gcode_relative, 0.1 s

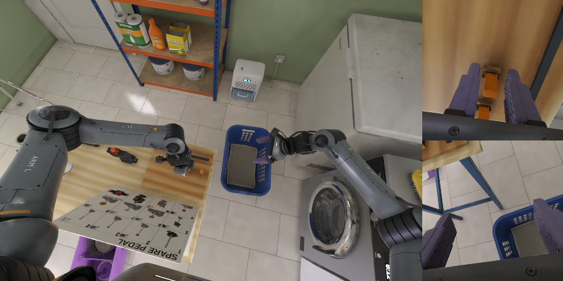R 498 -136 94, -3 65 -76, 99 -8 -11, 94. L 356 165 53, 0 0 -100, 100 0 0, 31. Base. Camera 214 13 845, 35 8 -93, 23 -97 0

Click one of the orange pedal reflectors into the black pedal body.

T2 G91 G1 X0.0 Y0.0 Z0.0 A0.0 B0.0 C0.0 S9.9
